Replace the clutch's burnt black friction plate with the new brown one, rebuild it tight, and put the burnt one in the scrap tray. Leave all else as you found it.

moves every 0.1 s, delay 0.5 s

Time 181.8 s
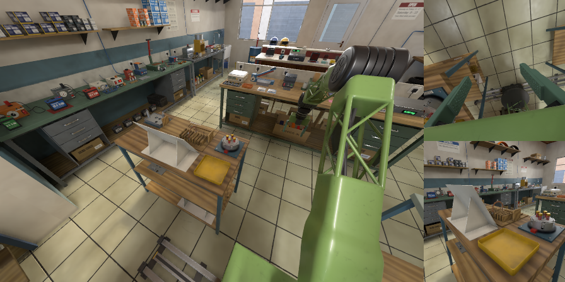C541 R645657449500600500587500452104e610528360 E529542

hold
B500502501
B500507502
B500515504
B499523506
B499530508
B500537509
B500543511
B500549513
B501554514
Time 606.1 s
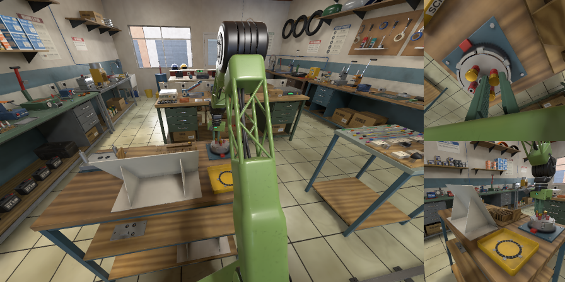C531 R509631460500600500406500533020e522495372 E478532

R500500500500541500500
R500499500500541500500
R500499500500541500500
R499500500500542500500
R500500500500542500500
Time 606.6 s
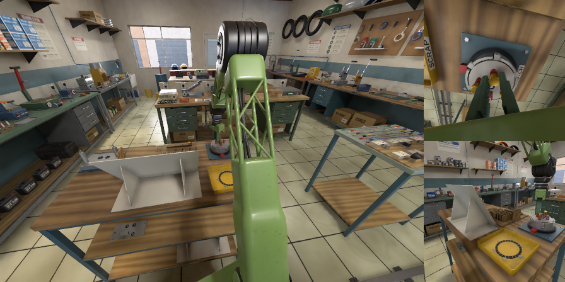C531 R509631460500600500456500590020e522495371 E478532

R500499500500541500500
R500500500500541500500
R500500500500541500500
R500500500500541500500
R500499500500541500500
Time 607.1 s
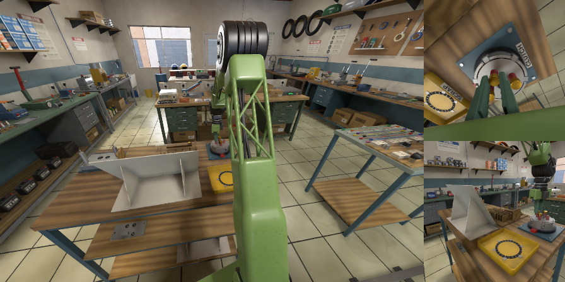C531 R509631460500600500532500595020e522495371 E478532

R500499500500541500500
R500500500500541500500
R500500500500541500500
R500500500500541500500
R500500500500541501500
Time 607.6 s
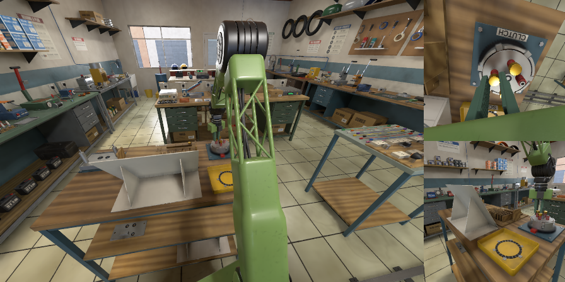C532 R509631460500600500589500546020e522495371 E478532

R500500500500542500500
R500500500500542500500
R500500500500541500500
R500499500500541500500
R500500500500541500500
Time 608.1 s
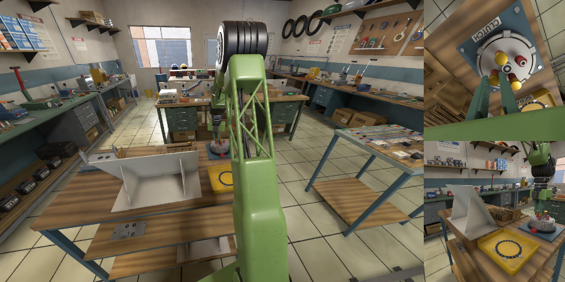C531 R509631460500600500596500471020e522495371 E478532

R500500500500541500500
R500499500500541500500
R500499500500541500500
R500500500501541500500
R500500500500541500500
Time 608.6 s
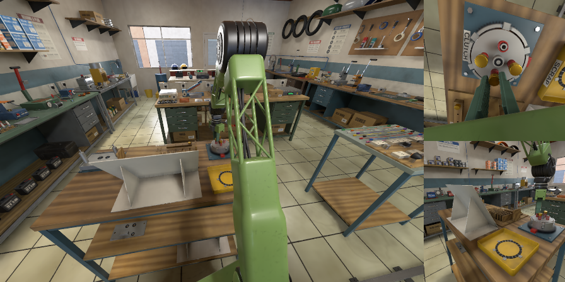C532 R509631460500600500547500412020e522495372 E478532

R500500500500541500500
R500500500500542500500
R500500500500542500500
R500500500500541500500
R500500500500541500500
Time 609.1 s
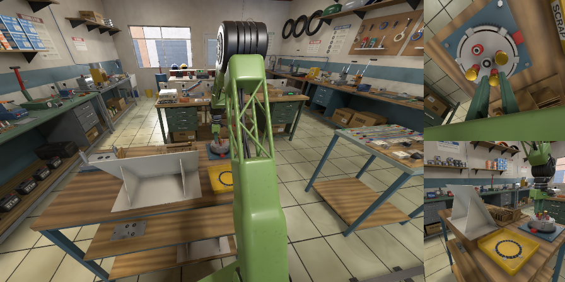C531 R509631460500600500472500404020e522495372 E478532

R500499500500532500500
R500499500500515500500
hold
hold
hold
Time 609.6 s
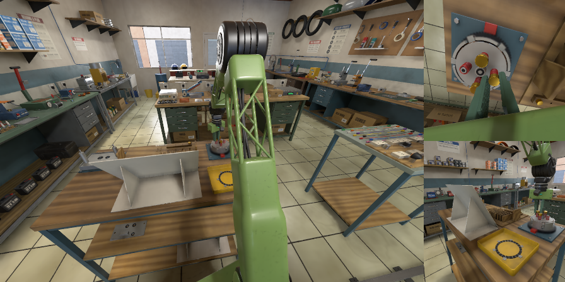C531 R509631460500600500413500452020e522495372 E478532

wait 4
R500498500500500500510
R500498500500500500508
hold
hold
R500501500500491500500
R500501500500475500500
R500500500500463500500
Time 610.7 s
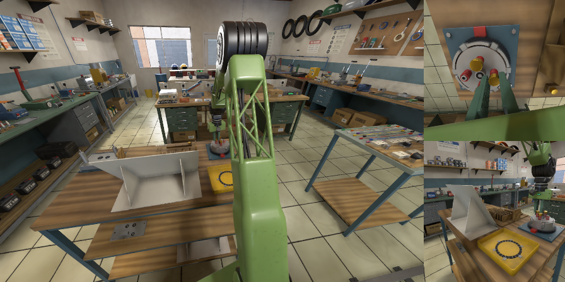C532 R509631460500600500407500463024e522495371 E478532

R500500500500459500500
R500500500501459500500
R500500500500459500500
R500499500500459500500
R500500500500459500500
